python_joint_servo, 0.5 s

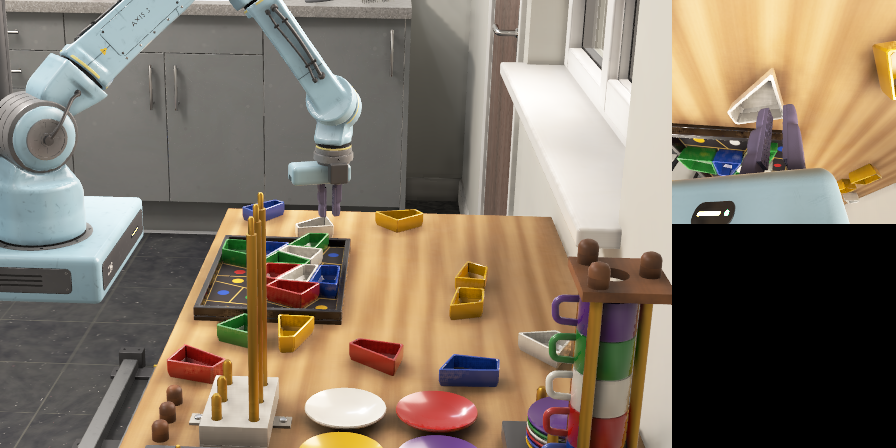R joints -38 45 -25 106 20 42 55, 534 177 49, 0 0 -100, 95 31 0, 13. Torso joints 513. Base. Camera 633 -1724 678, -5 94 -33, 100 5 1
arm.servo_j([-0.663, 0.794, -0.435, 1.842, 0.344, 0.728, 0.967])
arm.gripper.move(0.013)
torso.move(0.513)
base.move(0.000, 0.000, 0.000)

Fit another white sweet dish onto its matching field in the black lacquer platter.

arm.servo_j([-0.645, 0.831, -0.407, 1.851, 0.386, 0.670, 0.960])
